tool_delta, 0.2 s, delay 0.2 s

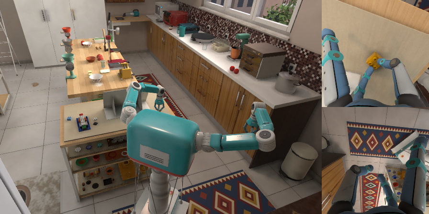R 658 967 1146, 0 100 1, -94 0 33, 18, tips 0 -15 123, 95 0 110, 0 16 123, -96 0 108. L 27 1159 1666, -1 100 0, 99 1 -12, 15, tips 0 14 123, 97 0 108, 0 -14 123, -96 0 108. Base. Camera 1202, 2 56 83, 100 -4 0

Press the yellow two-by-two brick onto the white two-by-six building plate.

R500500500500500500501t500499499i502500498m500499499r500500500 L499500501500500500492t500496500i500500500m500504500r500500500 B500500500
